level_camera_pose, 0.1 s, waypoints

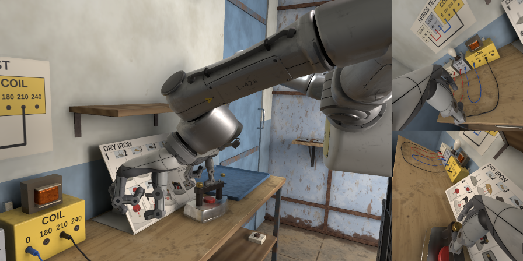R 21 331 1006, 0 100 0, -98 0 -22, 17, tips 16 27 122, 17 74 124, 7 47 80, -11 44 71. L -110 239 537, -16 99 -4, 98 16 -12, 19, tips 16 -26 122, 17 -75 123, 6 -47 80, -11 -43 71. Base. Camera 448, 0 13 99, 100 -3 0
R505583501500600500402500478017t500500500i500500500m500500500r500500500 L472560384484599496598516488019t500500500i500500500m500500500r500500500 B500500500

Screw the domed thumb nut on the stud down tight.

R505583502500600500402500479010t501505500i501495500m500500501 Lt499500500i499500500r500499499
